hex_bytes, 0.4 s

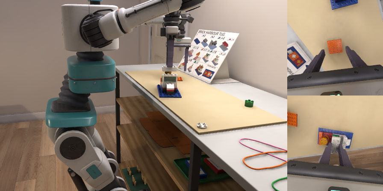R 119 204 1164, 0 100 0, 1 0 -100, 24. L 186 271 1407, 0 100 0, -100 0 6, 78. Base. Camera 1204, 0 29 96, 100 -1 0

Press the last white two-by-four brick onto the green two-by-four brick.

7FC7FA9077FE80181DE5380080080080080080064F800800800
